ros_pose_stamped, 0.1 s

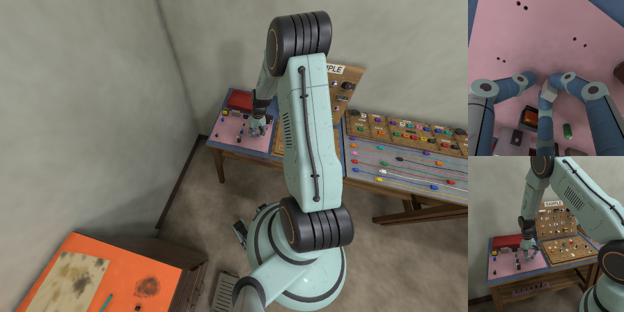R 425 -206 16, 0 0 -100, 74 68 0, 16, tips 0 -22 147, 12 6 148, -12 6 147. Base. Head -32 61. Camera 29 175 728, 41 -26 -87, -53 -85 0
pose: {position: {x: 0.4249, y: -0.2061, z: 0.0157}, orientation: {x: 0.403, y: 0.915, z: 0.000, w: 0.000}}
gripper: {position: 0.0162}
thumb: {thumb_x: 0.0000, thumb_y: -0.0216, thumb_z: 0.1470}
index: {index_x: 0.0124, index_y: 0.0057, index_z: 0.1476}
middle: {middle_x: -0.0116, middle_y: 0.0058, middle_z: 0.1472}
base: {forward: 0.0000, left: 0.0000, turn_left: 0.000}
head: {pan: -0.557, tilt: 1.065}

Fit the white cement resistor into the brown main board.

pose: {position: {x: 0.4249, y: -0.2061, z: 0.0167}, orientation: {x: 0.403, y: 0.915, z: 0.000, w: 0.000}}
gripper: {position: 0.0014}
index: {index_x: 0.0034, index_y: 0.0057, index_z: 0.1446}
middle: {middle_x: -0.0026, middle_y: 0.0058, middle_z: 0.1442}
head: {pan: -0.557, tilt: 1.063}
